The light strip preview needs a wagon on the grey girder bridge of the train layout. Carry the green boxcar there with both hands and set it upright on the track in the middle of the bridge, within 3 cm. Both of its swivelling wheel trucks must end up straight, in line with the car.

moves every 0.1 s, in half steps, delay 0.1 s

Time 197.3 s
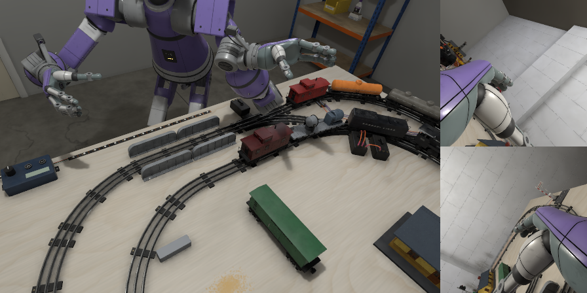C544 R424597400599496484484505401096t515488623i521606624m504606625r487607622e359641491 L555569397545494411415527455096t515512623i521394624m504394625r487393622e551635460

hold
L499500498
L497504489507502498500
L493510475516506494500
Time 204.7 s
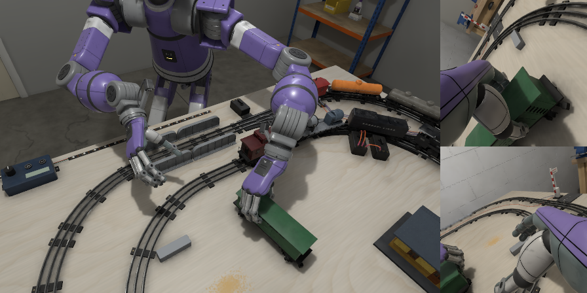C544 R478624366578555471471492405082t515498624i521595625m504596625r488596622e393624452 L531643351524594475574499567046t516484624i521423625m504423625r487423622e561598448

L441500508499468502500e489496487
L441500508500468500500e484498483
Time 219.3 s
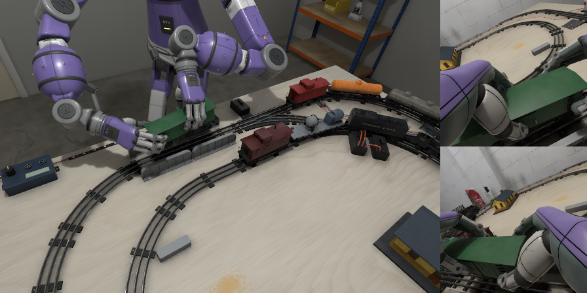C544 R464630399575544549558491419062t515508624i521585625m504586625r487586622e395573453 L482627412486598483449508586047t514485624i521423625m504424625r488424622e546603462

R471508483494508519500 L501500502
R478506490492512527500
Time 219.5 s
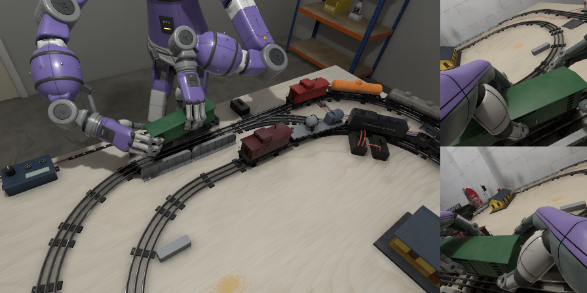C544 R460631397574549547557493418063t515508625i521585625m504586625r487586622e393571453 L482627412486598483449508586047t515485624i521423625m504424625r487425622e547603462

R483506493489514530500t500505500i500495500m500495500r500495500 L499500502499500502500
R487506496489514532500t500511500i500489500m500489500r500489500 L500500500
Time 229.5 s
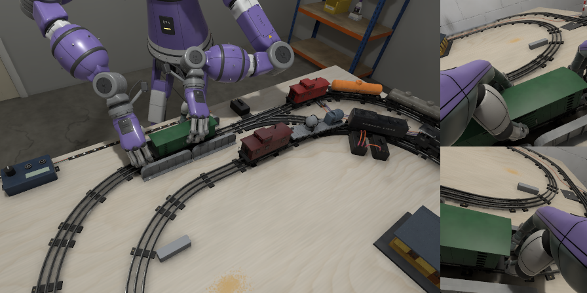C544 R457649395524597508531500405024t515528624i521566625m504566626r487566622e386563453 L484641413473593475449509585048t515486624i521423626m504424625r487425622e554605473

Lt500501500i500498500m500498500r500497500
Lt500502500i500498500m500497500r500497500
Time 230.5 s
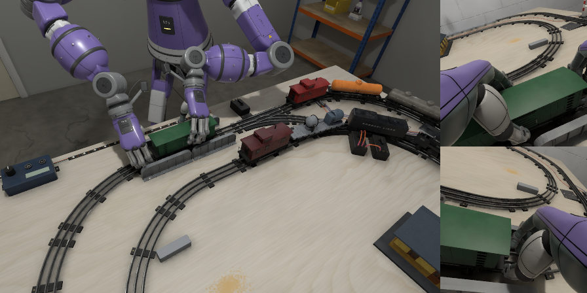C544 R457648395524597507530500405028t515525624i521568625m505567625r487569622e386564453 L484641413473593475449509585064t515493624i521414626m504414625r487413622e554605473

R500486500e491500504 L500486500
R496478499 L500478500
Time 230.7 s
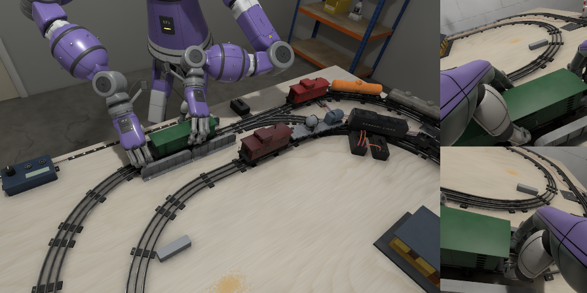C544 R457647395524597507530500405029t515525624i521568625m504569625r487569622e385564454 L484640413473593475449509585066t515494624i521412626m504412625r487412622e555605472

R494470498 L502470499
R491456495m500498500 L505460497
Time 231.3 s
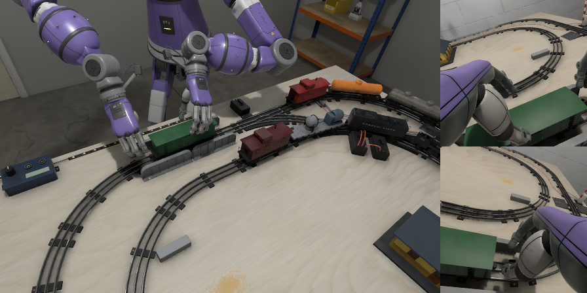C544 R453631394524597507530500405029t515525624i521568625m504569626r487569622e379551456 L487625411473593475449509585067t515494624i521412626m504412625r487412622e557598468

R453428503 L553446469
R453442505 L555460468
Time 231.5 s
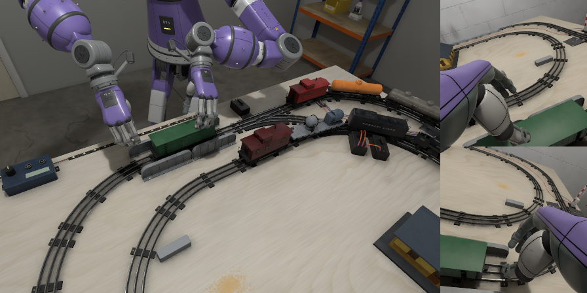C544 R448623394524597507530499405029t515525624i521568625m504569626r487569622e375545459 L492619408473593475449509585067t515494624i521412626m504412625r487412622e561593468

R457458504 L553476469
R467474505 L543488475
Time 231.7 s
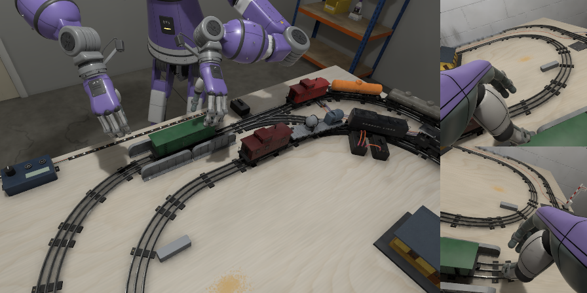C544 R444618395524597507530500405029t515525624i521568625m504569626r487569622e372544460 L496616406473593475449509585067t515494624i521412626m504412625r487412622e564591469

R476484504 L533494480
L517498490
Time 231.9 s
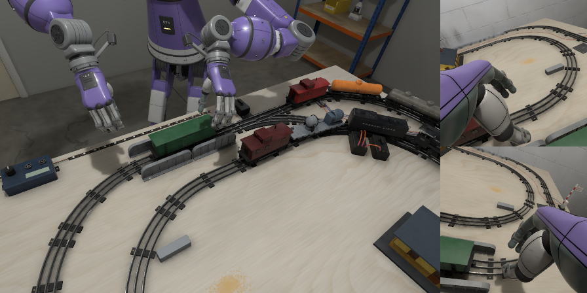C544 R440615395524597507530500405029t515525624i521568625m504569626r487569622e368542463 L502614402473593475449509585067t515494624i521412626m504412625r487412622e568586472

hold
R500500500
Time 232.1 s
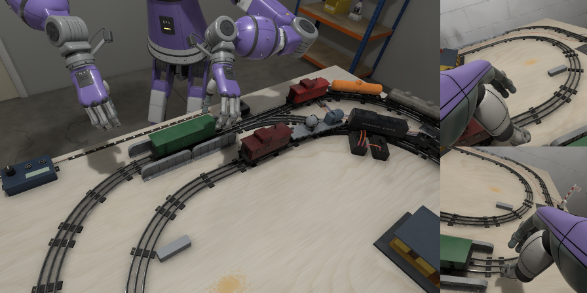C544 R439614395524597508531500405029t515525624i521568625m504569626r487569622e368542463 L503614402473593475449508585067t515494624i521412626m504412625r487412622e568585472

hold
hold
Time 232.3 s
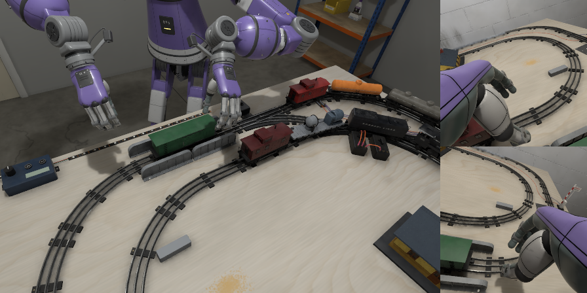C544 R439614395524597508531500405029t515525624i521568625m504569626r487569622e368542463 L503614402473593475449509585067t515494624i521412626m504412625r487412622e568585472

hold
hold
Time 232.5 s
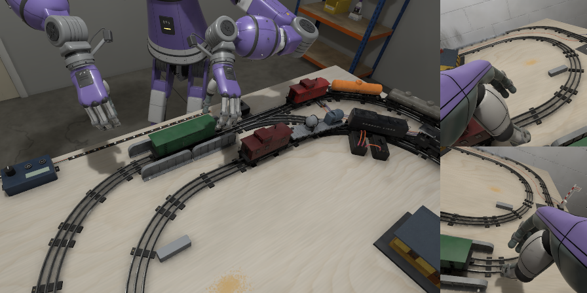C544 R439614395524597508531500405029t515525624i521568625m504569626r487569622e368542463 L503614402473593475449509585067t515494624i521412626m504412625r487412622e568585472

hold
hold
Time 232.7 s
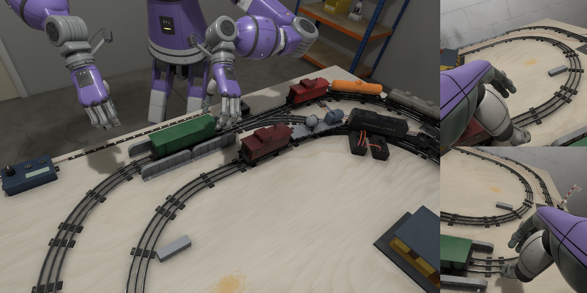C544 R439614395524597508531500405029t515525624i521568625m504569626r487569622e368542463 L503614402473593475449509585067t515494624i521412626m504412625r487412622e568585472

hold
hold
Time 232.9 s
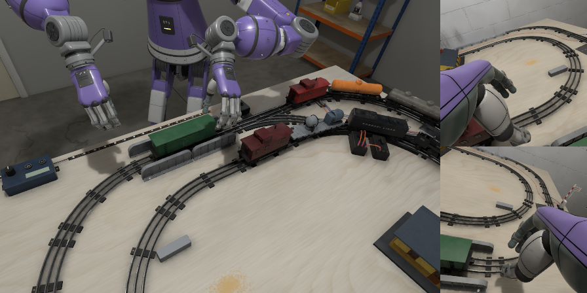C544 R439614395524597508531500405029t515525624i521568625m504569626r487569622e368542463 L503614402473593475449509585067t515494624i521412626m504412625r487412622e568585472

hold
hold
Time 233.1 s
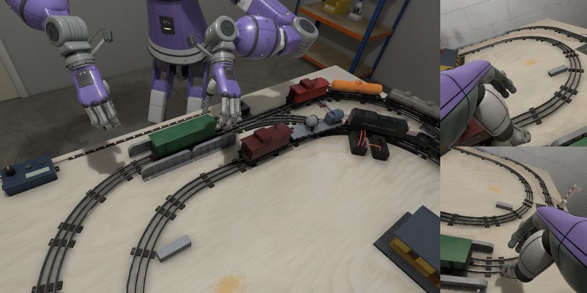C544 R439614395524597508531500405029t515525624i521568625m504569626r487569622e368542463 L503614402473593475449509585067t515494624i521412626m504412625r487412622e568585472

hold
hold
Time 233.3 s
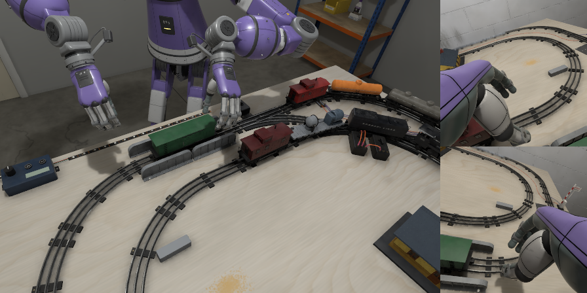C544 R439614395524597508531500405029t515525624i521568625m504569626r487569622e368542463 L503614402473593475449509585067t515494624i521412626m504412625r487412622e568585472

hold
hold
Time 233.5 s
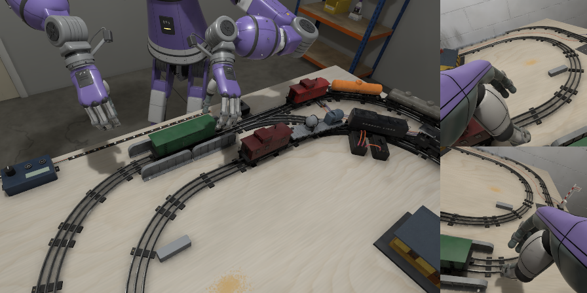C544 R439614395524597508531500405029t515525624i521568625m504569626r487569622e368542463 L503614402473593475449509585067t515494624i521412626m504412625r487412622e568585472

done
